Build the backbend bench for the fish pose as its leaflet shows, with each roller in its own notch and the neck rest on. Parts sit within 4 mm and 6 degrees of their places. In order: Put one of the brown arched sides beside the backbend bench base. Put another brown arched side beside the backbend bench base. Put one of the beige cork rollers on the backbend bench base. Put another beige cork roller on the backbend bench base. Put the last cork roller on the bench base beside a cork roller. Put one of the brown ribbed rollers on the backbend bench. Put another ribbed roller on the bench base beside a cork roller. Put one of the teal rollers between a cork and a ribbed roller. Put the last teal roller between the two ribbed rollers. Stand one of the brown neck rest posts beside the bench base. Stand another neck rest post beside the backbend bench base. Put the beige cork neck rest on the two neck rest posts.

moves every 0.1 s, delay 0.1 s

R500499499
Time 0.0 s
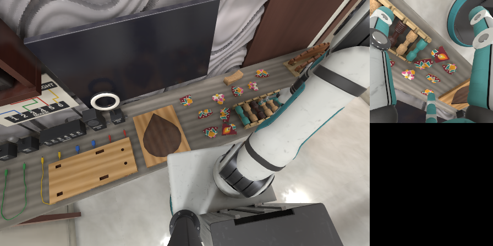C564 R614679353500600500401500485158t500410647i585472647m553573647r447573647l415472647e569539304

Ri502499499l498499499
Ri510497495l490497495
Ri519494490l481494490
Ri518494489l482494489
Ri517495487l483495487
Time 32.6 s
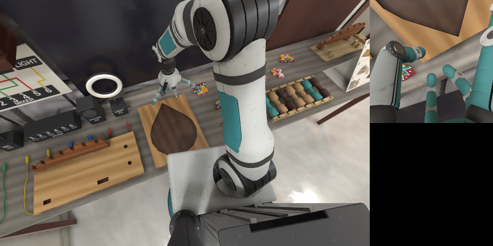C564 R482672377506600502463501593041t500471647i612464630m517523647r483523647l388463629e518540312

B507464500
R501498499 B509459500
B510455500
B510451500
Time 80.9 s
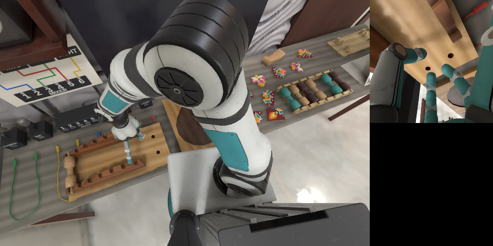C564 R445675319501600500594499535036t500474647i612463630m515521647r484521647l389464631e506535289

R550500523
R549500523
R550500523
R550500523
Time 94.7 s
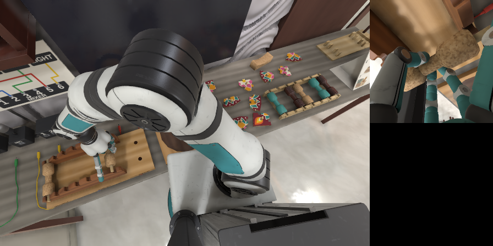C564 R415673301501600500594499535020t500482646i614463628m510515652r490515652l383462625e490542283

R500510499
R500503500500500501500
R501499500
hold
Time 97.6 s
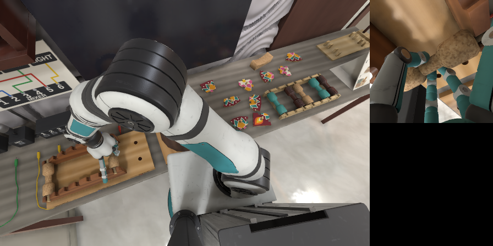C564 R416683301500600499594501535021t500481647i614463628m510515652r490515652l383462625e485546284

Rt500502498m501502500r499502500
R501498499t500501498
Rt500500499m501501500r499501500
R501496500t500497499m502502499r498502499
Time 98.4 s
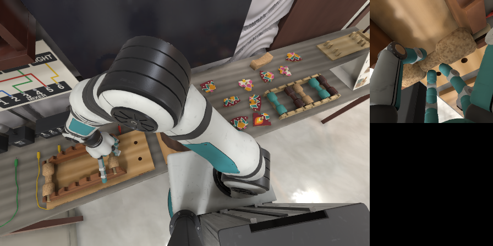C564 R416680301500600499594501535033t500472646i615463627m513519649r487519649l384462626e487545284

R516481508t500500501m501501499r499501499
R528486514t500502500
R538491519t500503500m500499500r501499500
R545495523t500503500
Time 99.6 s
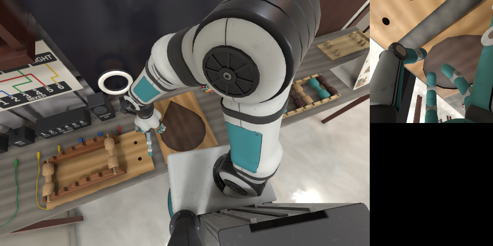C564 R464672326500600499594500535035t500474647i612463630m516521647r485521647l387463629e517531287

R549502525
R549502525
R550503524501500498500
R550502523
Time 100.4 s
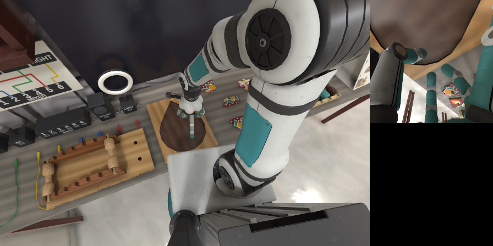C564 R507675346501600500594499535035t500474647i612463630m516521647r485521647l387463629e530529291

R552503519
R552502518
R553502517501500498500
R553502517
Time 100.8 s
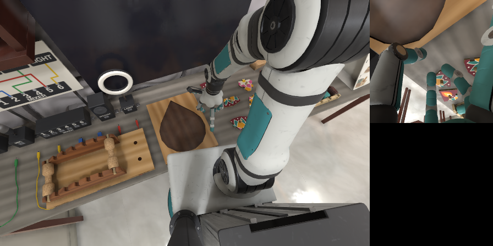C564 R530676354502600500594498535035t500474647i612463630m516521647r485521647l387463629e536530296

R553503516
R554503515
R554502515501500498500
R554502516
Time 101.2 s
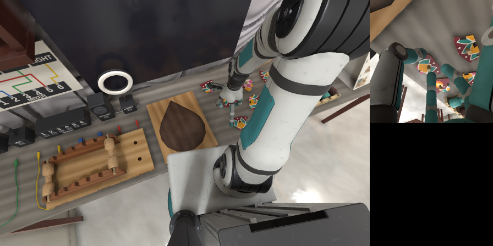C564 R553678361503600501594497535035t500474647i612463630m516521647r485521647l387463629e543532302

R553503516
R553503515500500498500
R553502515
R554502515
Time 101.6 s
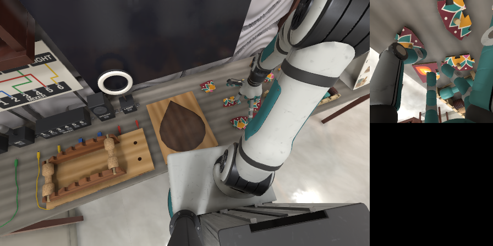C564 R576679368504600501594496535035t500474647i612463630m516521647r485521647l387463629e552536308

R554502515
R553502515501500498500
R552502515
R552503514
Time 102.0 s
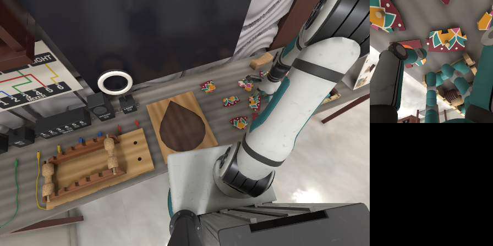C564 R599680374505600502594495535035t500474647i612463630m516521647r485521647l387463629e563542314

R553503514
R552502514
R552502514501500498500
R552502514
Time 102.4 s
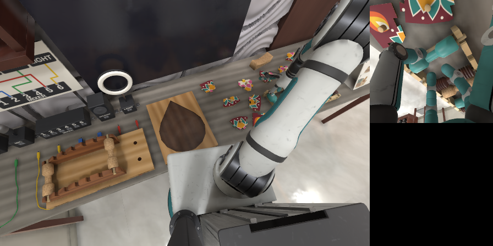C564 R623682381505600502594494535035t500474647i612463630m516521647r485521647l387463629e574550319

R552502514
R552503513
R551504513
R549505513
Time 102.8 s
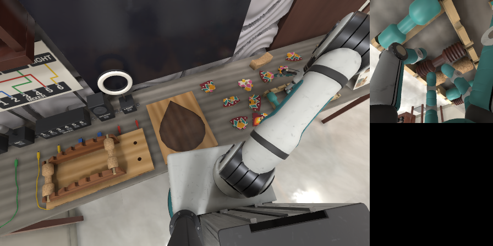C564 R646683387507600502593493535035t500474647i612463630m516521647r485521647l387463629e586563323

R545507512
R538509510
R530510507
R520512505
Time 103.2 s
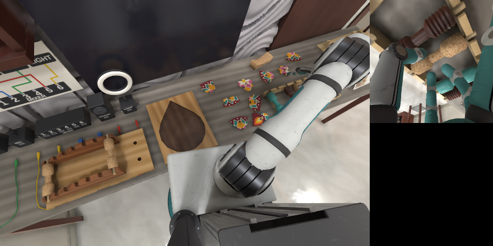C564 R666687393506600502593493535035t500474647i612463630m516521647r485521647l387463629e596580327

R512513503
R505507501
hold
hold
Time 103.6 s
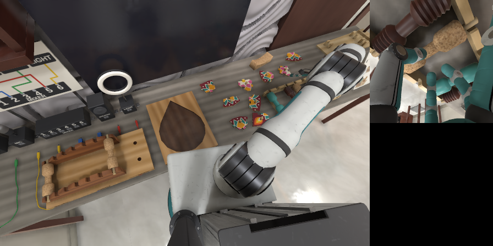C564 R672692394507600502593493535035t500474647i612463630m516521647r485521647l387463629e599590328

R499499499
hold
hold
hold
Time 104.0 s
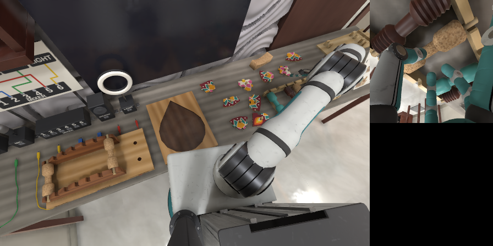C564 R672692394507600503593492535035t500474647i612463630m516521647r485521647l387463629e599589328

R498498498
hold
hold
hold
R498510499500500499500
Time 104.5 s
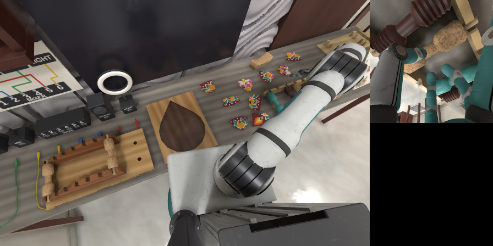C564 R672692394507600503593492535035t500474647i612463630m516521647r485521647l387463629e599589328

R496521499
R497524499
R499520499
R500511499501500499500
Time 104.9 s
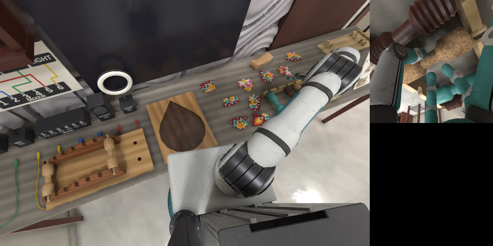C564 R671700394508600502593492535035t500474647i612463630m516521647r485521647l387463629e600592329

R499503498
hold
hold
Rt500507500i505499495m495494500r505493500l499500499
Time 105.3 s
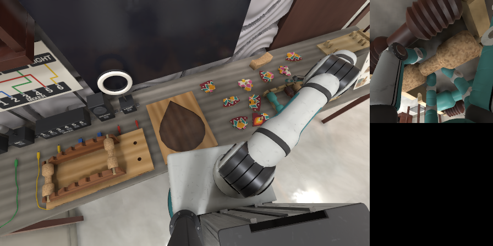C564 R671703394509600503593491535035t500474647i612463630m516521647r485521647l387463629e600593329

hold
Ri504499496m495494500r505493500
Rt500503500m495493500r504493500l500500499
Rt500504499m496493500r504493500l501500500
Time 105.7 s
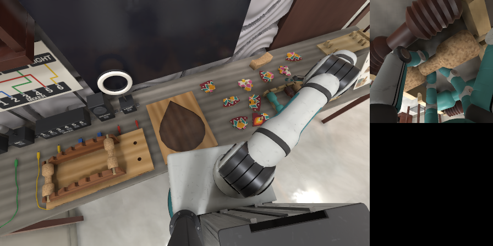C564 R671703394509600503593491535025t500480647i617462625m512517648r489517648l386463628e600593329

Rt500506498m496493499r503492499l502500501
Rt500508496m497492499r503492499
Rt500510495m498492499r503491498
Rt500511494m498490498r503490497
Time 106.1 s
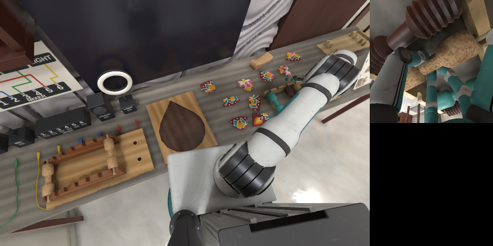C564 R671703394509600503593491535022t500480648i617462625m510515650r490515651l388464629e600593329

Rt500511494m497488496
hold
hold
R499486499
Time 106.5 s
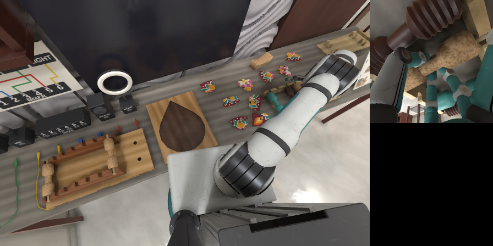C564 R671703394509600503593491535021t500482646i617462625m510515652r490515652l388464629e600593329

R499471499
R495460498
R489457496t500501500
R479459494
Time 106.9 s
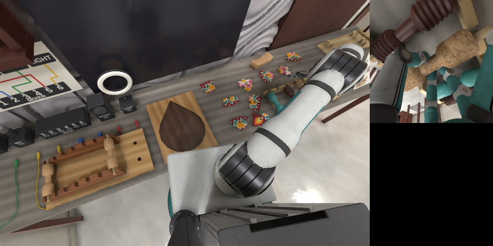C564 R670693394509600503593491535021t500481646i617462625m510515652r490515652l388464629e598586328

R468463490
R457471487t500509497r502492497
R451478486t500514494
R448486485t500519491m497492497r502492498
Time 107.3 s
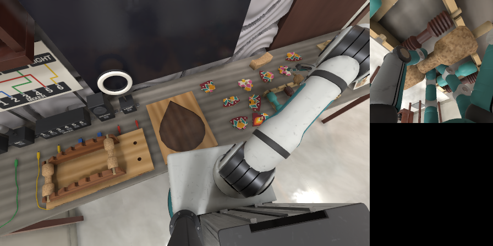C564 R657678390509600504593490535020t500476649i617462625m510511651r491511651l388464629e589566323

R447491485
R447495484499500501500
R447496484t500503498
R447497484500500502500t500503497
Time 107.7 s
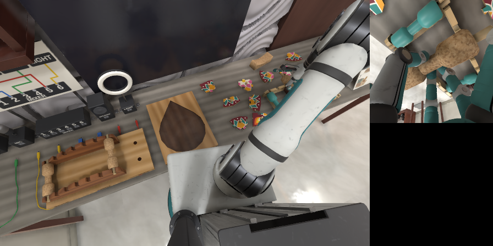C564 R635674384509600503593490535020t500481647i617462625m510515652r490515653l388463629e577551318

R447498484t500505496
R447498484t500511494
R447497485499500501500t500515493
R447497485t500519492
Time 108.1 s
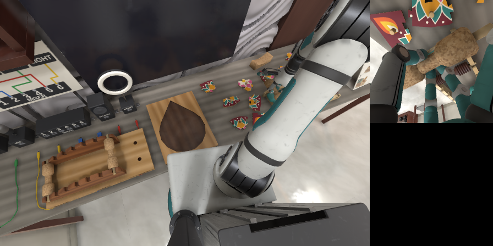C564 R611673378508600503593491535019t500477647i617462625m510511651r490511652l388463629e565542312

R447498484
R448498484
R448498484t500502500
R448498484500500502500t500502499
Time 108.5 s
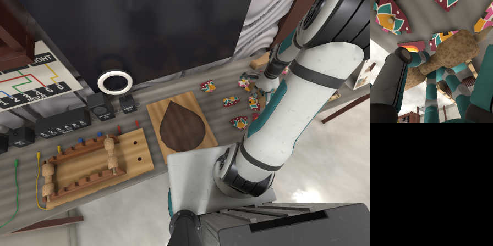C564 R588672371508600503593492535020t500481647i617462625m510515652r490514653l388463629e554536306

R447498484
R447498485t500509495
R448498485t500515492
R448498484499500501500t500519489
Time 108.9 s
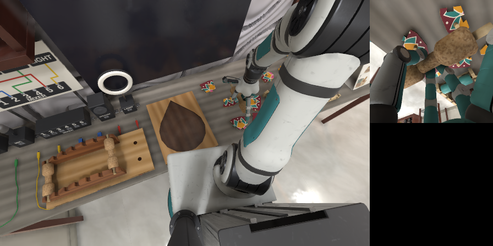C564 R565672365507600503593493535019t500476649i617462625m510511651r490511652l388463629e545532299

R448498484499500502500
R448498484
R448498484
R448498484
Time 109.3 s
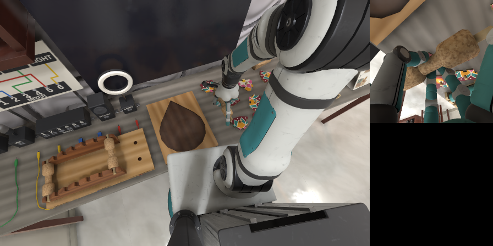C564 R539671357506600502593493535019t500481646i617462625m510514652r490514653l388463629e537529291

R448498483
R448498483500500502500
R449498482
R449498481499500502500
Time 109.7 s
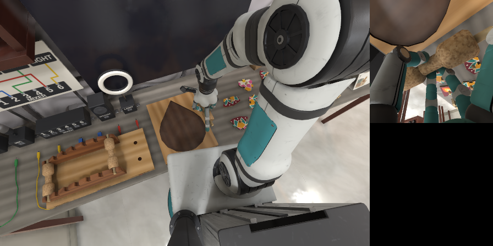C564 R518671351506600502593493535019t500481646i617462625m510514652r490514653l388463629e533529288

R449498481
R450498480499500502500
R450498479
R450498479
